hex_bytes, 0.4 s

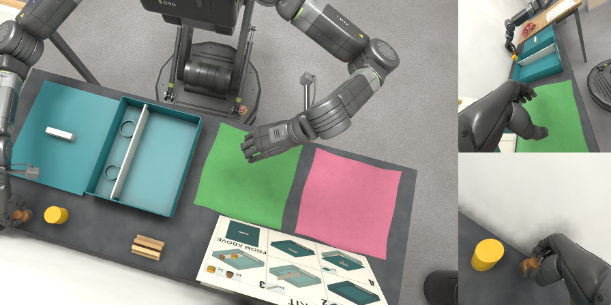R -573 936 68, -4 99 -17, -26 -17 -95, 21, tips 15 28 124, 21 64 126, 4 64 125, -12 62 122, -28 65 110. L 96 830 240, 0 100 0, 99 0 13, 70, tips 15 -4 125, 21 -89 126, 4 -89 125, -13 -90 121, -27 -92 108. Base. Camera 982, 0 97 25, 100 0 0

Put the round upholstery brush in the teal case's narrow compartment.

804801802800800800F5780E8657E57F87C77F17FE7DB7FC8007DF8007FE7D6800800800800800800800453800800800800800800800800800800800800800800800800800800
